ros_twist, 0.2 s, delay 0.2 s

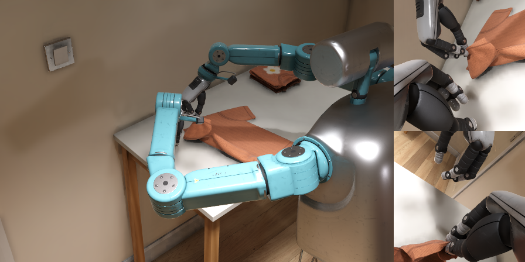R 625 110 113, -2 -5 -100, 26 97 -5, 0, tips 15 39 125, 22 49 125, 4 48 126. L 562 234 122, 0 0 -100, -75 66 0, 23, tips 15 -28 124, 21 -66 125, 4 -66 125. Base. Camera -419 1008 1097, 60 -52 -60, -66 -75 0

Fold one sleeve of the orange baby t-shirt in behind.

right_twist: {linear: {x: 0.005, y: -0.034, z: 0.000}, angular: {x: 0.13, y: -0.02, z: 0.04}}
right_gripper: {position: 0.000}
right_thumb: {thumb_x: 0.000, thumb_y: 0.000, thumb_z: 0.000}
right_index: {index_x: 0.000, index_y: 0.000, index_z: 0.000}
right_middle: {middle_x: 0.000, middle_y: 0.000, middle_z: 0.000}
left_twist: {linear: {x: 0.000, y: 0.000, z: 0.000}, angular: {x: 0.00, y: 0.00, z: 0.00}}
left_gripper: {position: 0.023}
left_thumb: {thumb_x: 0.000, thumb_y: 0.000, thumb_z: 0.000}
left_index: {index_x: 0.000, index_y: 0.000, index_z: 0.000}
left_middle: {middle_x: 0.000, middle_y: 0.000, middle_z: 0.000}
cmd_vel: {linear: {x: 0.000, y: 0.000}, angular: {z: 0.00}}
